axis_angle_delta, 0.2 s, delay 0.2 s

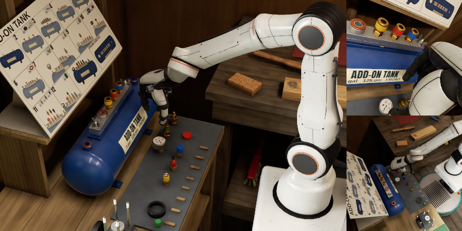R 557 -201 195, 0 1 -100, 76 -65 0, 43, tips 21 22 177, 21 111 178, 9 62 105, -14 57 93, -30 55 84. Base. Camera 187 1088 1263, 18 -76 -63, -97 -24 1

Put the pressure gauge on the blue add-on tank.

position: -1.0 -1.7 -6.5; rotation: -0.02 0.02 -1.00 14.4; gripper: 4.2; thumb: 0.0 0.1 -0.1; index: 0.0 -0.1 -0.1; middle: 0.0 0.0 0.0; ring: 0.0 0.0 0.0; little: 0.0 0.0 0.0
base: 0.0 0.0 0.0
